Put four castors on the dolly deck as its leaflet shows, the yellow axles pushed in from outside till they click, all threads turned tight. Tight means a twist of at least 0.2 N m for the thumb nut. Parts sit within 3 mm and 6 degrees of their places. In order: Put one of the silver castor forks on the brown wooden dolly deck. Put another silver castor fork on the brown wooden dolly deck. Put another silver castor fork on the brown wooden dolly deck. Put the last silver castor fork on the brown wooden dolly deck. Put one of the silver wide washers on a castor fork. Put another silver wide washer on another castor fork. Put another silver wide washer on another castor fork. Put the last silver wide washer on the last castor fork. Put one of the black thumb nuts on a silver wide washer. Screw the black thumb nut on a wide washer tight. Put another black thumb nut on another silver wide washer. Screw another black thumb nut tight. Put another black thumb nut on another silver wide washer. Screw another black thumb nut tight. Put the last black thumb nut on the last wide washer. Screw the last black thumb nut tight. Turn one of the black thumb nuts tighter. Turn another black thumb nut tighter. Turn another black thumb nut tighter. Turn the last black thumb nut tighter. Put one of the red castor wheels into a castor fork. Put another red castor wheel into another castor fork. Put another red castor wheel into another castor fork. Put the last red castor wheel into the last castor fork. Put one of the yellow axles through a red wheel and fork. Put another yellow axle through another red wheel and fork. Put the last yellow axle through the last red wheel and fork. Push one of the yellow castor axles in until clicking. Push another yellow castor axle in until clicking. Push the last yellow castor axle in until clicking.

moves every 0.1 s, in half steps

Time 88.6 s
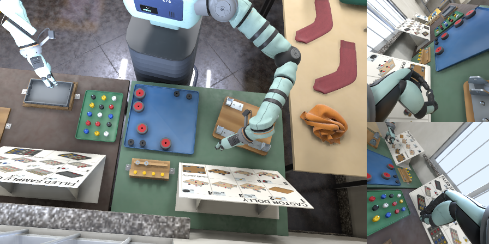C571 R395712358507598484537483409000t512534604i518542605m504541605e358658454 L558745310500600500591501541006t515474590i515449591m505462553e608696382

L604498526503492499500
L602506525501492498500
L598516524500494500500
L586528521500494500500
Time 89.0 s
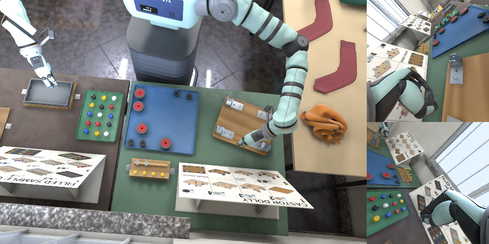C571 R395712358507598484537483409000t512534604i518542605m504541605e358659454 L580748315499600500589501546006t515474590i515449591m505462553e615692393

L568540518501494498500
L546542514501496498500e500514511
L529536509
L517522507501498498500
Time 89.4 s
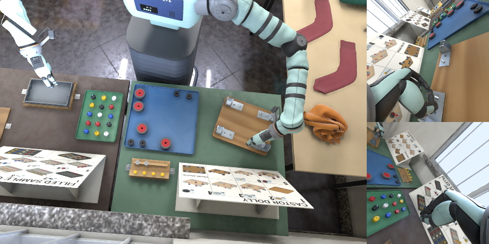C571 R395712358506598484537483409000t512534604i518542605m504541605e358658454 L590757317500600500587500549006t515474590i515449591m505462553e616696396

L507508505
hold
hold
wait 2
L497496501
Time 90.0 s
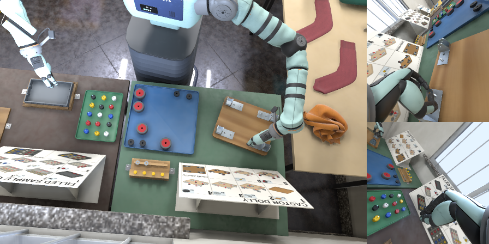C571 R395712358506598484537483409000t512534604i518542605m504541605e358658454 L590758317500600500587500549006t515474590i515449591m505462553e616696396

L497500501
L499504502
L499508502
L499508502
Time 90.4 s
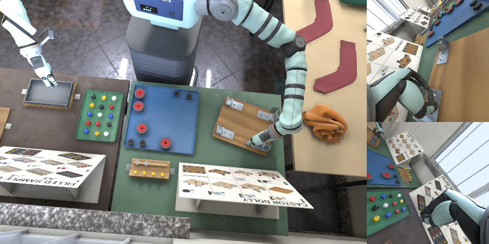C571 R395712358506598484537483409000t512534604i518542605m504541605e358658454 L590760317500600500587500549006t515474590i515449591m505462553e615697396

L499508502
L499508502
L499508502
L499506502
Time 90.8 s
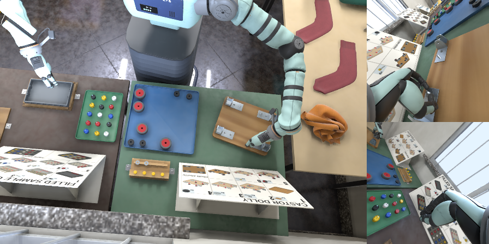C571 R395712358506598484537483409000t512534604i518542605m504541605e358659454 L590762317500600500587500549006t515474590i515449591m505462553e615699396

L499502502
hold
hold
Lt500494498i501505498
Lt500498499i500502499
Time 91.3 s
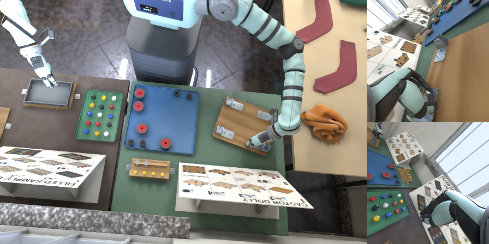C571 R395712358506598484537483409000t512534604i518542605m504541605e358658454 L590763317500600500587500549006t515474590i515449591m505462553e614699396

Lt500501500i500499500
Lt500502500i500498500
Lt500503500i500497500
Lt499505500i499494500m500501502
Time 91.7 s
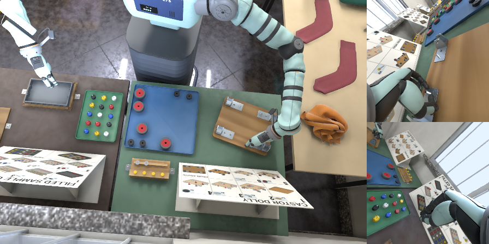C571 R395712358506598484537483409000t512534604i518542605m504541605e358659454 L590763317500600500587500549009t515476590i515448591m505462553e614699396

Li499493500m500500505
Lm500500505
Lm500500505
Lm500500504
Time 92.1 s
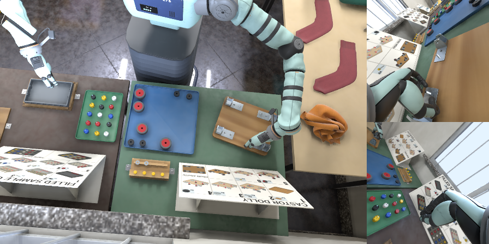C571 R395712358506598484537483409000t512534604i518542605m504541605e358658454 L590763317500600500587500549016t514480590i514441591m505463558e614699396

Lm500501504
hold
hold
hold
L499492502t500499500i500501500
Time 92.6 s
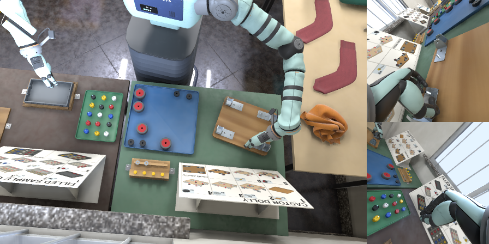C571 R395712358506598484537483409000t512534604i518542605m504541605e358658454 L590763317500600500587500549015t514480590i514441591m505464562e614699396

L496470500t500498500i500502500
L486446499t500499500
L464434494500504500500t500498500i500502500
L437436490499506502500t500500501i500500501
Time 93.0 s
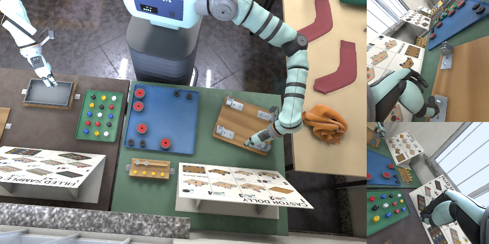C571 R395712358506598484537483409000t512534604i518542605m504541605e358658454 L586753316500600500588499548013t514479590i514443591m505464562e616694395

L414454483499508502500t500500501
L400474480500508500500t500501500i500499500
L394488480500508500500
L394494480499508502500
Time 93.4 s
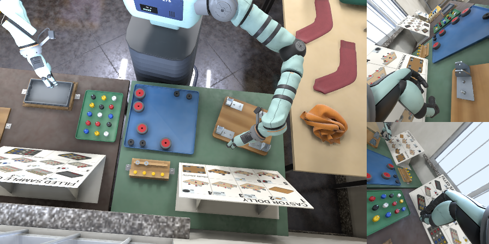C571 R395713358506598484537483409000t512534604i518542605m504541605e358659453 L564747312501600500590499543014t514479591i514442591m505464562e611694387

L394494480499508502500
L394496480499506502500
L391496481499506502500
L391496481498508499500
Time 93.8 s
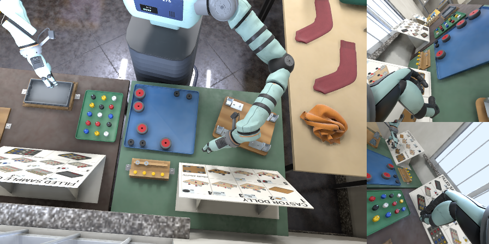C571 R395712358506598484537483409000t512534604i518542605m504541605e358658454 L540747307500600501592500538014t514479591i514442591m505464562e601700375

L394496480498508499500
L396496481499508502500
L396496481499508502500
L394496480497506501500
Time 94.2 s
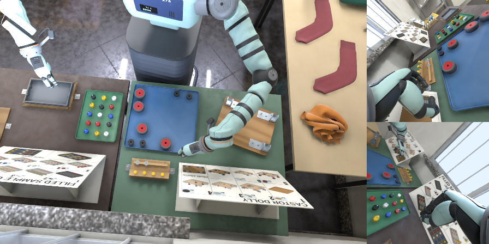C571 R395713358506598484537483409000t512534604i518542605m504541605e358658454 L516747302500600501595499532014t514479591i514442591m505464562e585704364

L394496480497506501500
L396498481499506502500
L398508481500508500500
L402520481498508499500
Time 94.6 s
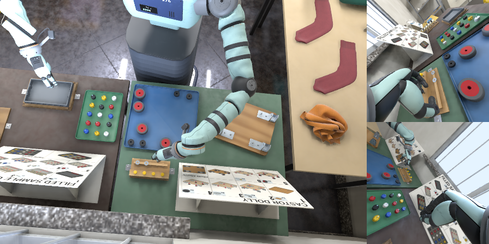C571 R395713358506598484537483409000t512534604i518542605m504541605e358658454 L493748297500600501596499527014t514479591i514442591m505464562e564705355

L420534484497506501500
L442544490497504501500
L462542494497502501500
L477534498
